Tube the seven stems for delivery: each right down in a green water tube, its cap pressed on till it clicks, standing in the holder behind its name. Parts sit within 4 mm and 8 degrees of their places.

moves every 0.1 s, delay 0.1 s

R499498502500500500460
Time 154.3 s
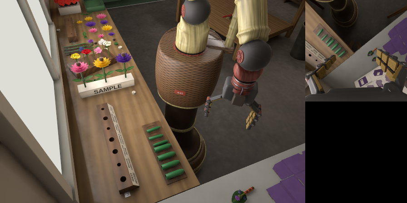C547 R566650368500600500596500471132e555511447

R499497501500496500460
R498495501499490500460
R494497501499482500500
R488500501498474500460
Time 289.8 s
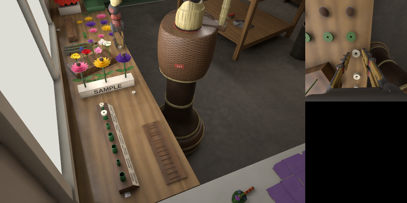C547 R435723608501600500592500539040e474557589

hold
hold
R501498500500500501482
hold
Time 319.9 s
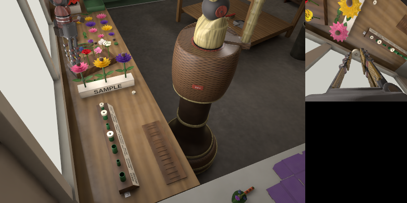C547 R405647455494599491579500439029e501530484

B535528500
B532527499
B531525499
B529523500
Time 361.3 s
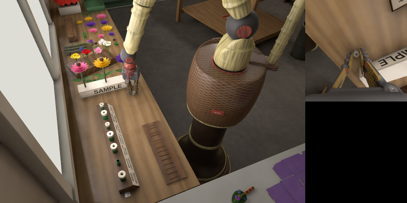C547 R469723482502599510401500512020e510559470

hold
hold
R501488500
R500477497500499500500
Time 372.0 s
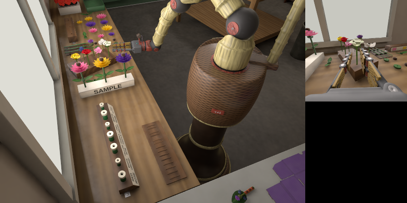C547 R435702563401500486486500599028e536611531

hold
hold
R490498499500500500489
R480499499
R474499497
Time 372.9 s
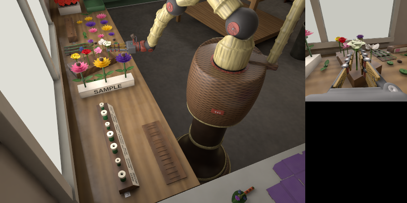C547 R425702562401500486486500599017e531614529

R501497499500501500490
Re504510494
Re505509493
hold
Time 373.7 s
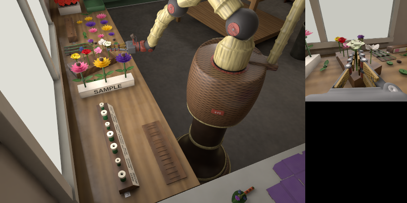C547 R425702562401500487487500599005e532615527

hold
hold
hold
hold
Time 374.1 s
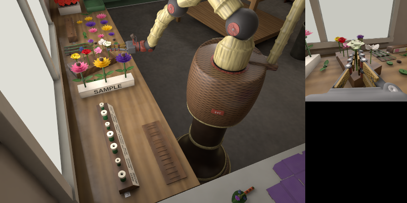C547 R425702562401500487487500599004e532615527

R502498499
hold
hold
R501498500500500500500
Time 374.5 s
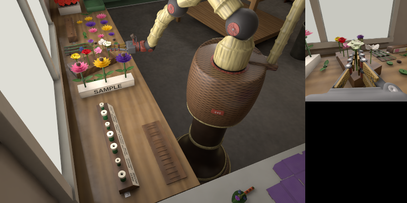C547 R425702562401500487487500599004e533615527

hold
hold
hold
R501487499
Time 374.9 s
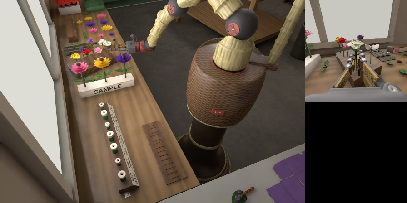C547 R425702562401500486486500599004e533615527

R502476499
R501465499
R501462497500499500500
R500452494500498500500
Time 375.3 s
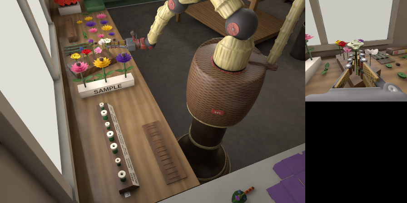C547 R425696563401500487487500599004e533608527

R501445488500496500500
R502439479501494500500
R504440468500493500500
R505442458500493501500
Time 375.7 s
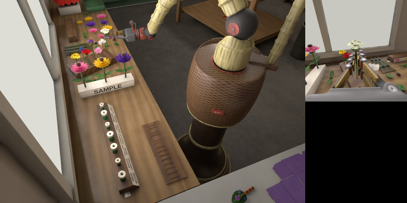C547 R425675559401500483483500599003e535590524

R506448451500492501500
R506453446500492501500
R506458442500492500500e508465471
R506464438500492500500
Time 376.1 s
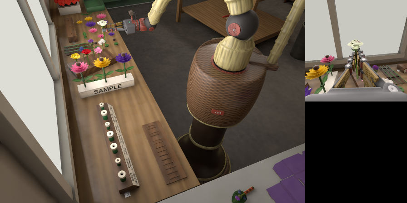C547 R428654541403500474474500597003e538570514

R507468436500492501500
R508475434500491501500
R508478433500491500500
R508483431500491500500
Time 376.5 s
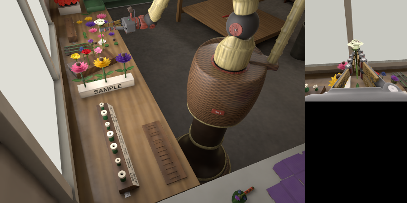C547 R430642517406500466466500594003e542557501

R508487430500492501500
R508493429500492501500
R508498429500492500500e499495474
R507503430500491500500e497499475
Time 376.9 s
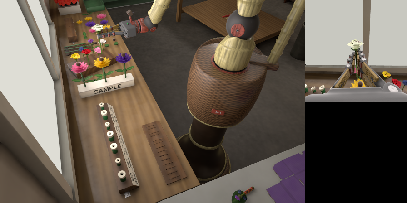C547 R433637493409500458458500591003e544549490

R508508431500491500500e494503476
R507513433500492500500e490507478
R507519435499492500500
R507526437499492500500
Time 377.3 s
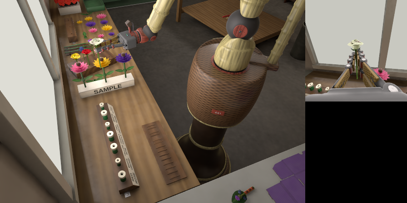C547 R436639466415500448448500585003e543549479

R506531441500492501500e473521483
R505538447500493501500e467526485
R503542454500493500500
R503544464500494500500
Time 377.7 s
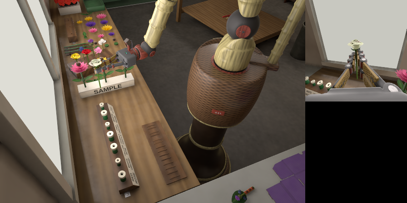C547 R438650441420500440440500580003e534557472

R501538475500495500500
R502533485500496500500
R501526492500497500500
R500519496
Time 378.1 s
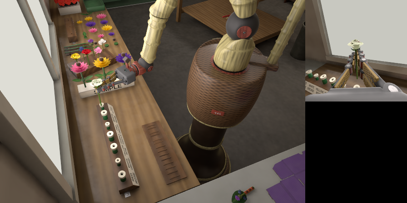C547 R438667427425500434434500575003e524570468

R500513498500499500500
hold
hold
R501498501
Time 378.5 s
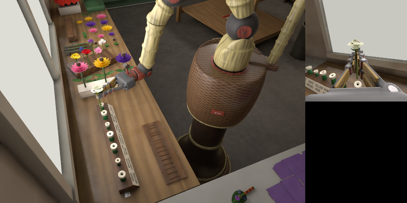C547 R437675425427500432432500573003e521576468

hold
hold
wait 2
R501498502
hold
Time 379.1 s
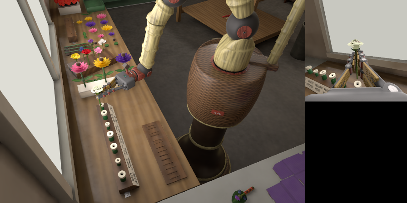C547 R437675425427500432432500573003e521576468

hold
R502498501
hold
hold
R503502502501500499500
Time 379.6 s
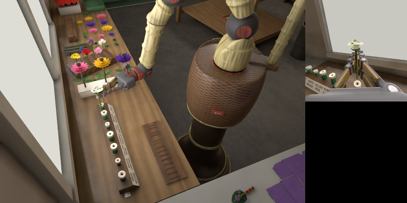C547 R437675426427500432432500573003e521576468

R504507504502500498500
R504511504502500498500
R503512502
R502514500
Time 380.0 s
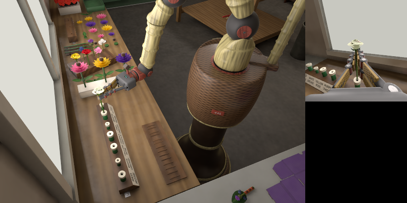C547 R438679426427503432432500573003e521577469

R502516500
R502522501
R501526501
R502530501
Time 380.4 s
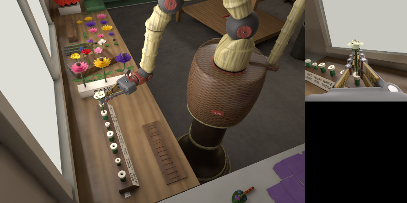C547 R438687426427503432432500573003e519583469

R502529501
R502526501
R502520500
R502511500
